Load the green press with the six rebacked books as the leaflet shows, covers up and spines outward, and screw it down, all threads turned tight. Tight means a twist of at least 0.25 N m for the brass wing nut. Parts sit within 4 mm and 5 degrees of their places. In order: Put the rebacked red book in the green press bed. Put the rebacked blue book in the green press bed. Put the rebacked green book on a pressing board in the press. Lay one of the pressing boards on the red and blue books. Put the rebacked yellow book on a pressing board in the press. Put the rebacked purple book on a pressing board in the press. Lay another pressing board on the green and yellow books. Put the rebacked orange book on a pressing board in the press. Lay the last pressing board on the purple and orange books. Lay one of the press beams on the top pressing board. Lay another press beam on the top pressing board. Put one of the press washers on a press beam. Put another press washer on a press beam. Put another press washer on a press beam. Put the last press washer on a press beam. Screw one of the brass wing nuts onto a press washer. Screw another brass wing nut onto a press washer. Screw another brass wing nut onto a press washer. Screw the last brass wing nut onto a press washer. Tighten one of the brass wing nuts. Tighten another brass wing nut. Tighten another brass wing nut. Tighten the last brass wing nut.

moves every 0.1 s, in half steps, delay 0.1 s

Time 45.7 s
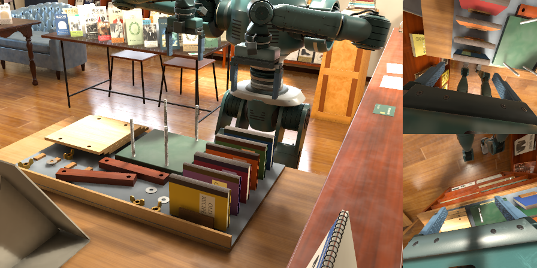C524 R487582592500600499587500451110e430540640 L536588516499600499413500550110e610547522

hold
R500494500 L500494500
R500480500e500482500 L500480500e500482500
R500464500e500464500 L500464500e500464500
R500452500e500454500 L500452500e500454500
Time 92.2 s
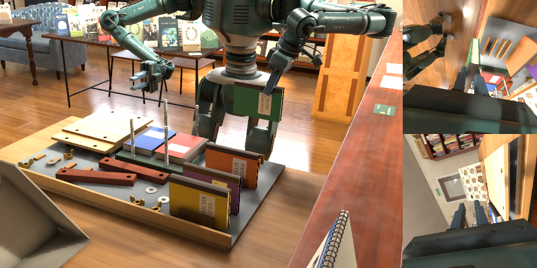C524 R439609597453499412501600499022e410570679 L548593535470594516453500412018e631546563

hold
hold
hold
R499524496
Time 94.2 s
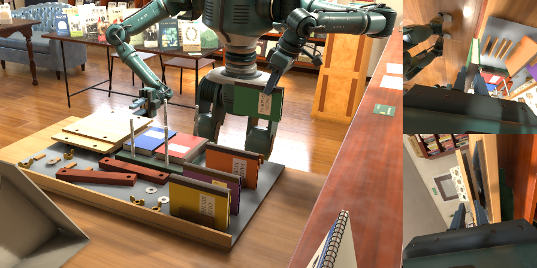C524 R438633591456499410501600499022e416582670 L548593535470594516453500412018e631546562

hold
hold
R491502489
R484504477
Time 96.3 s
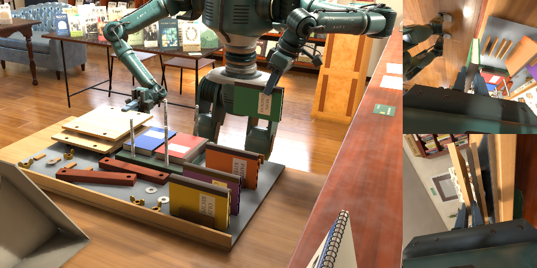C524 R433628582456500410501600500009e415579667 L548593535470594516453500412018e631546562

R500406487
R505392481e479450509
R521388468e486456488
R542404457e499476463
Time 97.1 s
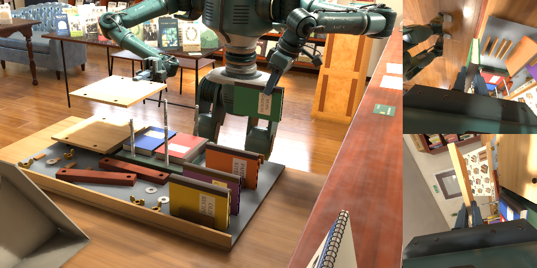C524 R450598567456500410501600500009e413569656 L548593535470594516453500412018e631546562

R605498436e572534403
R603500437e578532411
R600504437e582530423
R591510444e580528437
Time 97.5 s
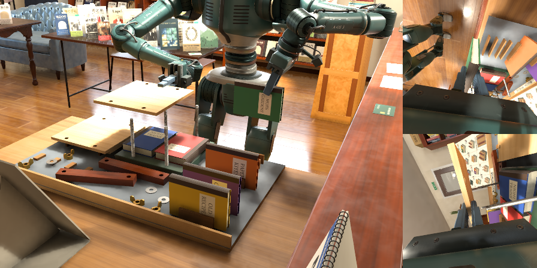C524 R471598554456500410501600499009e428577636 L548593535470594516453500412018e631546562

R566518461e564522458
R540526479
R518520491
hold
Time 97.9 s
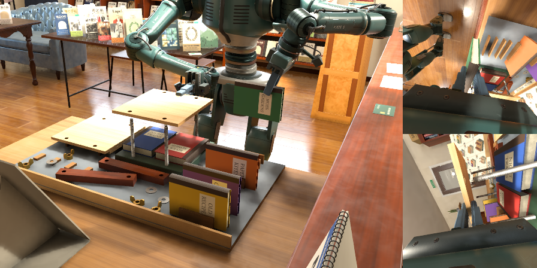C524 R484602546456500410501600499009e442582627 L548593535470594516453500412018e631546562

hold
hold
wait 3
R498506501497500502500
R498512501498500504500
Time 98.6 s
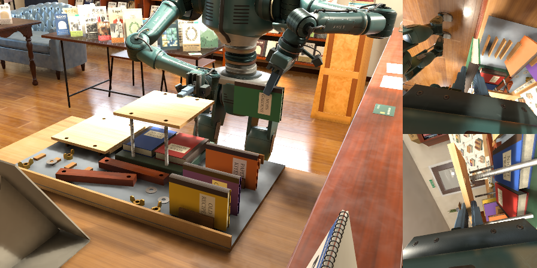C524 R484603546456500410501600499009e443583626 L548593535470594516453500412018e631546562

R500518503498500504500
R501518502
R501524502
R500530500
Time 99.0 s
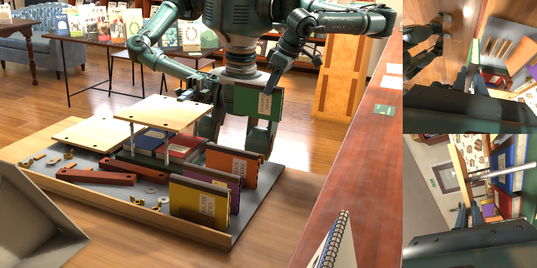C524 R484607546456499410499600499009e443584627 L548593535470594516453500412018e631546562

R500548500
R500562500e519524505
R501570502e525526506
R501568502e526526507
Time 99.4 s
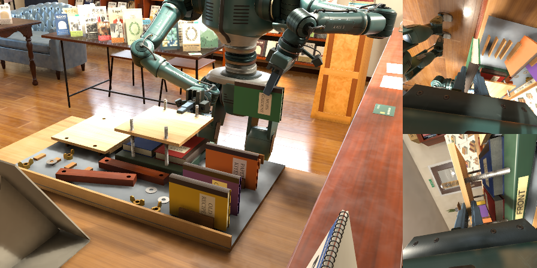C524 R484618546456498410499600499009e446589628 L548593535470594516453500412018e631546562

R501556502e523522507
R501538502500500500510
R500518500500500500505
hold
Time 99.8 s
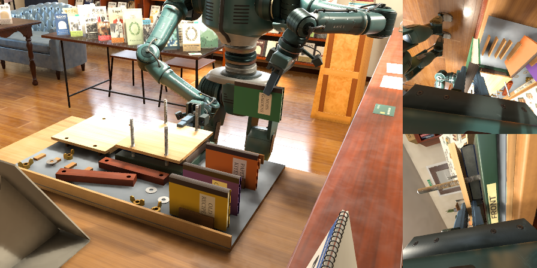C524 R484628546456499410500600499014e451593629 L548593535470594516453500412018e631546562

hold
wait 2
R509500521
R518498539
R520486548
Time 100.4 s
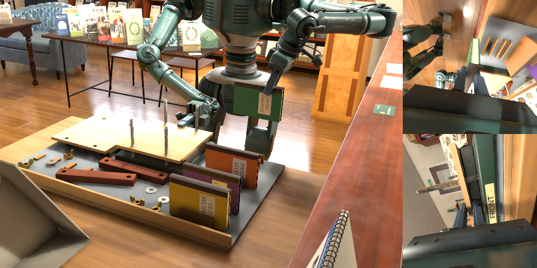C524 R484628547456498410499600499014e451594630 L548593535470594516453500412018e631546562

R513466543
R498428530e463472498
R484396515502502499500e450452491
R473380508502502496500e445444492
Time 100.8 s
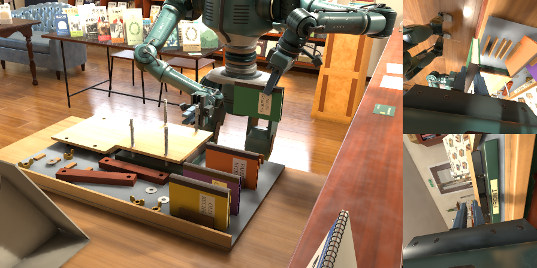C524 R487621556456499410499600499014e447593632 L548593535470594516453500412018e631546562

R472382507504502492540e446446499
R469398506513500477540e448450508
R471422505523500462540e448460518
R472450504531498448540e453470527
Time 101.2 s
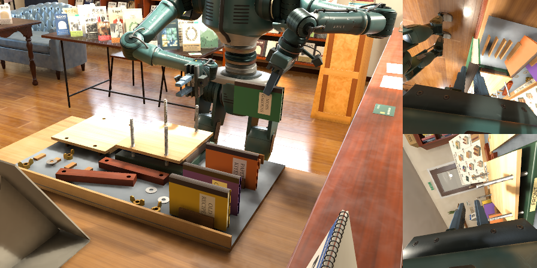C524 R482598558456508410508600505027e436581631 L548593535470594516453500412018e631546562

R477472503534496440540e457480533 L498498501498502501500
R479484506536496436540e458482538 L491496502495508509500
R481488508538498435540 L482492504489518519500
R483486508539498436540 L469488506482530532500
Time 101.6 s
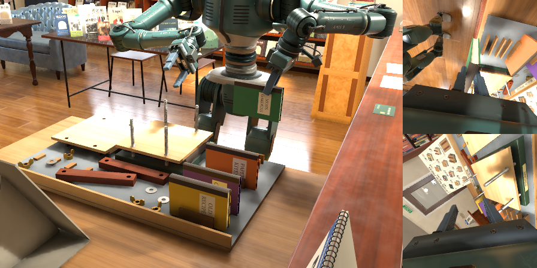C524 R477590559470545416546584528063e426576638 L548593535468593515451497413018e632547563

R486486508539496436538 L459486509474540541500
R486484508538496435500 L451484513470544546500
R487482510538498435500 L447484513470546546500
R497480505542502437500 L440486517472546545500
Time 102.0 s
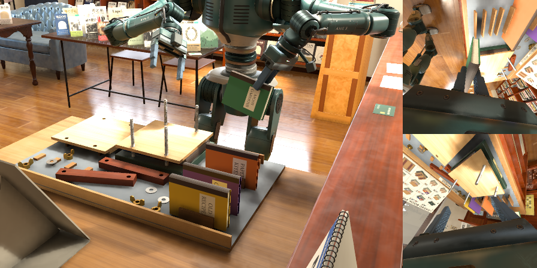C524 R473586561500574433576544548099e420573644 L540590537447584511435468431018e635547566

R508478501546506442500 L435490520472544545500
R529476492550512453500 L430496524473542544500
R546478484553520464500 L426498525475540542500
R560480479556524471500 L426498525475540540500
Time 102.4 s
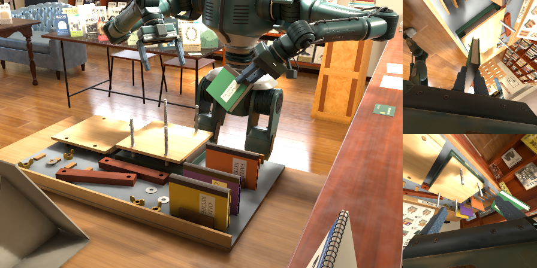C524 R475581561531585458586493550110e422571640 L526588541427567516433435463018e634549565

R561482478557524476500 L430500524476538537500
R560482476555524480500 L446500522481528530500
R555482480551524481500 L464498515487518523500
R546484484539518485500 L482498509493510511500
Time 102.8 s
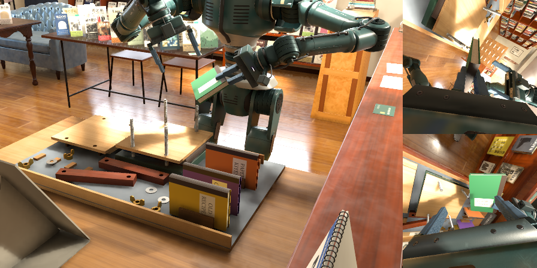C524 R487577556543589489588460525110e435564623 L512589546417550526447416492018e627556560

R531490488527512489500
R523510494513506495500
R523530500e506512501 L500498500501500502500
R524540502
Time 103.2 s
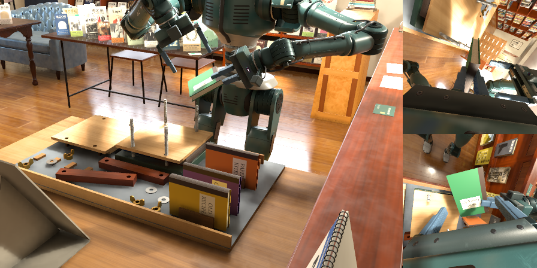C524 R495576554551586504586449506110e443561616 L509588547416547528450413497018e626558559

R521536501
R513522500
hold
hold
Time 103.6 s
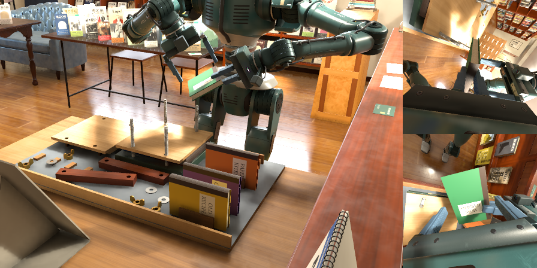C524 R499583554551586504586449507110e444565616 L509588547416547528451413497018e626558560

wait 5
L499500498 B504502498
B513508491
B527515481
B539522472
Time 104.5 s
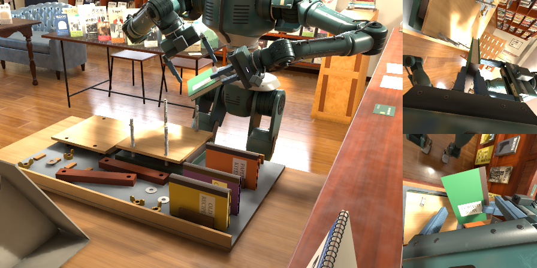C524 R498582553550586503586449506110e443565615 L508588546416547529450413497018e625558556

B548527466
B551529464
L500498500 B549528465
B542524470
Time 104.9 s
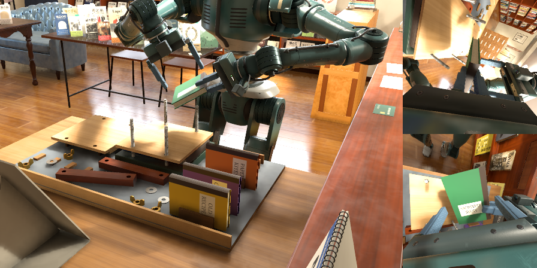C524 R487583535551586498586449498110e438565603 L497589527420547537450413502018e613558527

B532519477
B518511487
hold
hold
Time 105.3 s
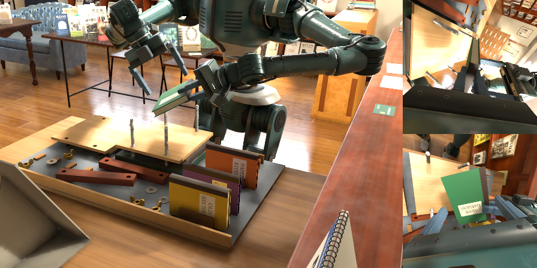C524 R477583522550586495586449492110e434565593 L486589513422547543450413505018e603558506

hold
hold
hold
hold
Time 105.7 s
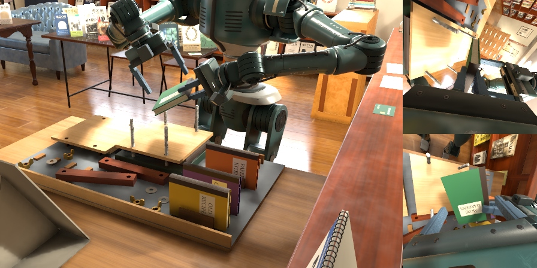C524 R478583523550586495586449492110e434565594 L487588514422547542451413505018e604558507

hold
hold
hold
R506512498
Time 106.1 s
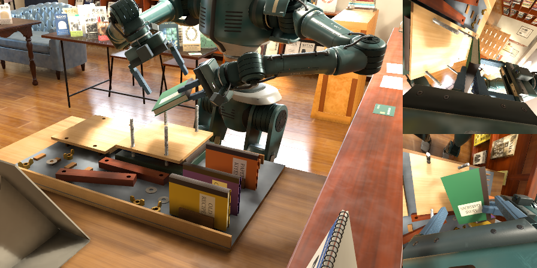C524 R478583523550586495586449492110e434565594 L487588514422547542451413505018e604558506

R513524497
R518532496501500502500
R519532495
R519532498
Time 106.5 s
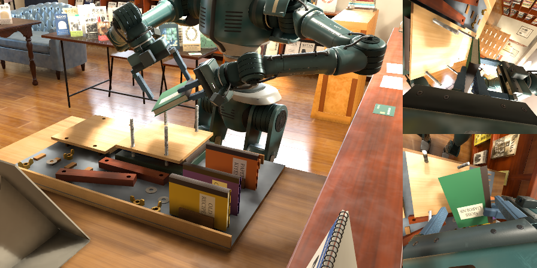C524 R480587522550586495586450492110e435567593 L487588514422547542451413505018e604558506

R516528500
R510514500
hold
R500500500
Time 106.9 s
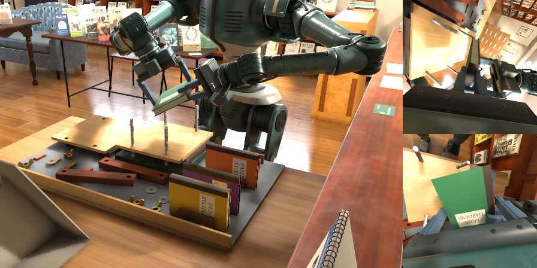C524 R483592522550587495586450492110e437570593 L487588514422547542451413505018e603558506

R498500501500500500460
R498500501500500500460
R500500500500500500460
R500500500500500500490
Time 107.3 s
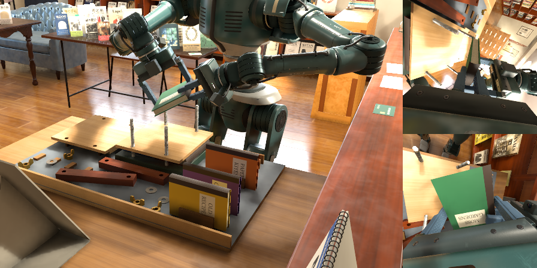C524 R483592522550587495586450492105e437570593 L487588514422547542451413505018e603558506

R500500500500500500490
R500500500500500500490
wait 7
R501500502
hold
hold
hold
L500500500500500500522
hold
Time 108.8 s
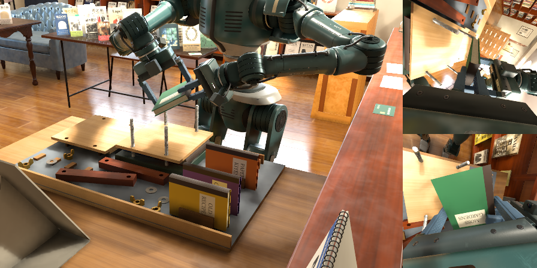C524 R483592522550587495586450491105e437570594 L487588514422547542451413505018e604558506

hold
hold
hold
hold
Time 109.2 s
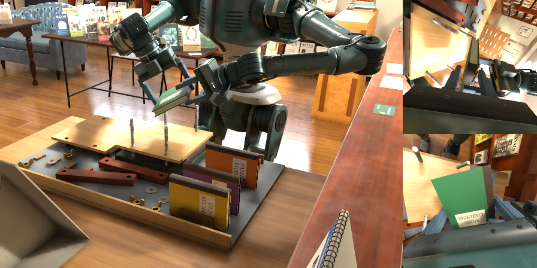C524 R483592522550587495586450492105e437570594 L487588514422547542451413505040e603558506

L511494494
L530482484
L544480463503494495500
L549490439508482484500
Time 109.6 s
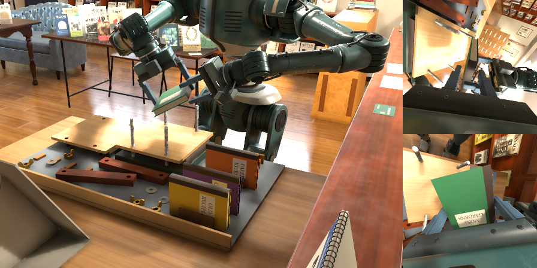C524 R483592522550587495586450492105e437570593 L491586512422547542450413505040e606557507

R502502499502504506500 L540506421513472475500
R506504501505512516500 L525524412518464468500
R513508500509522531500 L514536411520458464500
R518512504513532546500 L511540413520456461500
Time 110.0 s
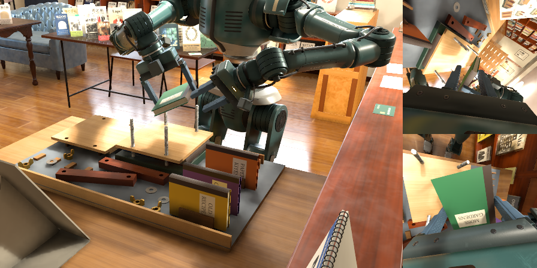C524 R484593522542590495589457485105e437569593 L498589495424558531436425483040e609554509

R521522504515538555500 L512542415520458461500
R519534505515536555500e543470461 L512540415520458461500
R514560505512528541500e533476471 L512540415519458462500e453494479
R507592502e517506492 L512538415519456462500e449492477
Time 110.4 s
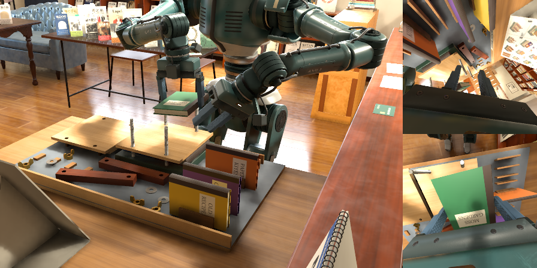C524 R488600523505600498591495459105e444563586 L500597477435574520428450452040e602554505

R501600502501504504500 L512538415519456462500e440496478
R498580501 L513538416520458461500e427498478
R500546500 L514538418519458462500e417496478
R500520500 L516536419519458462500
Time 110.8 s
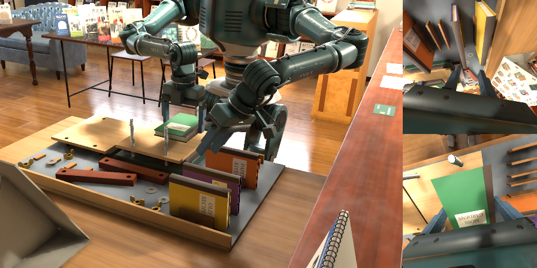C524 R488618523500600500589500455105e447567586 L503605459452587515437478425040e589553500

L513532432515464468500
L509524450512474476500
L505514471506484485500
L503504488
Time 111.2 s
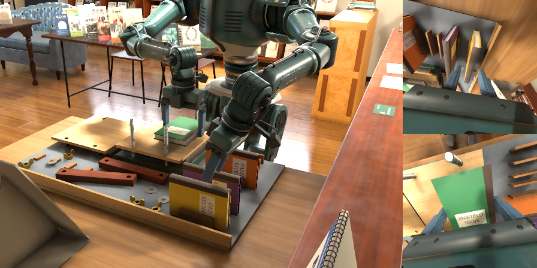C524 R488619523500600500589500455105e447568586 L506611446468593515454499411040e571553498

L500500497
hold
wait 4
L501502502
hold
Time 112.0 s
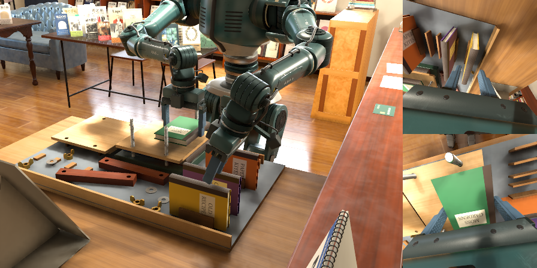C524 R488619523500600500590500455105e447568586 L506611445469594515455499411040e568553498

hold
hold
R500508500 L500522503
R500518500 L500544503
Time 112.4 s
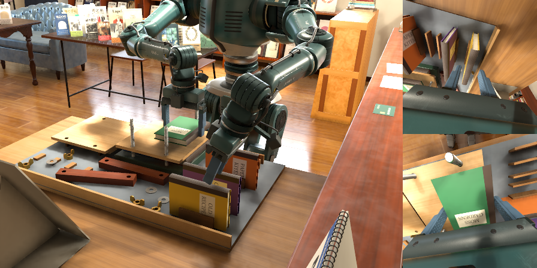C524 R488619523500600500590500455105e447568586 L506612446469594515455499411040e568553498

R500524500 L501554502502500499500
R500522500 L502548499
R500522500 L500530500
R499520498
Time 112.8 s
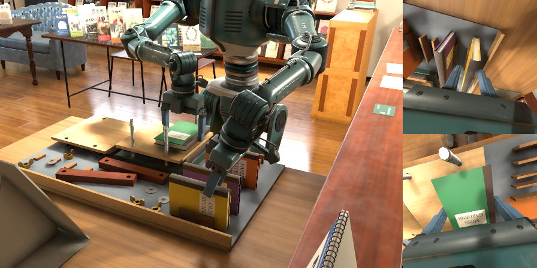C524 R488624523500600500590500455105e447570586 L506621446469594516455500411040e565557499

L500500500
R500502500
hold
R500498500499500498510 L500500500500500500460
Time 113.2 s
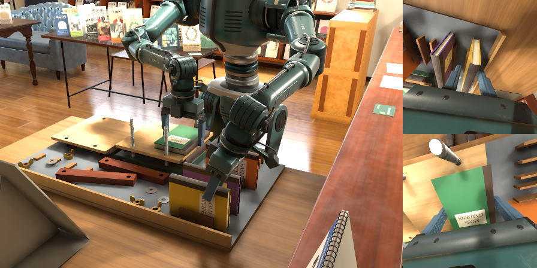C524 R488626522500600500590500455105e448572587 L506623446469594516455500411040e565558499

hold
hold
hold
hold
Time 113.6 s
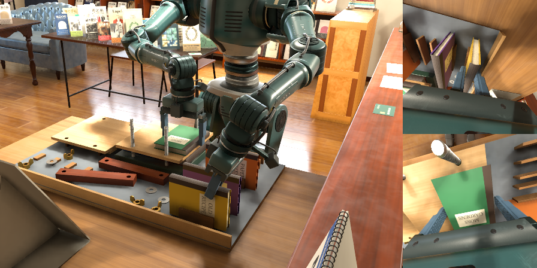C524 R488626522501600499590499455110e448572587 L506623446469594515455500411018e565558499

hold
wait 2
R500476500 L500476500500502503500
R500446500 L500446500497506505500
R500408500 L498406501495510509500
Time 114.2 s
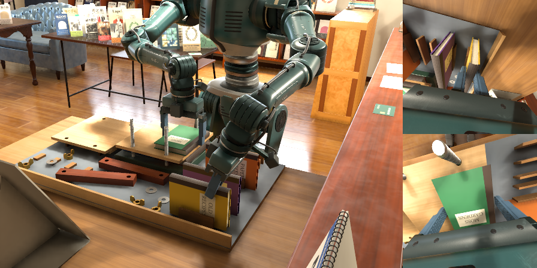C524 R488625522501600499590499455110e447571587 L506622446469594515455500411018e566558499

R497386502499498496500 L495384504494514512500e538450496
R486380501497490487500 L493380513490522520500e548452496
R476388501494484477500 L488396530488530527500
R466400501490476467500 L484428551483538534500
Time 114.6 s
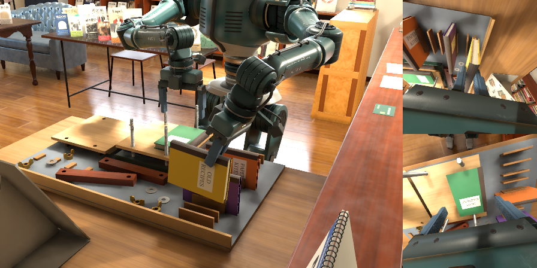C524 R487603523505600498591495458110e444562586 L505600447462592514446490416018e574549497

R458412502488472459500 L479456567480542539500
R456420502487470457500 L475474578479544542500
R458426502488472459500 L474480584481546540500
R467442503490478467500 L475488591481544538500
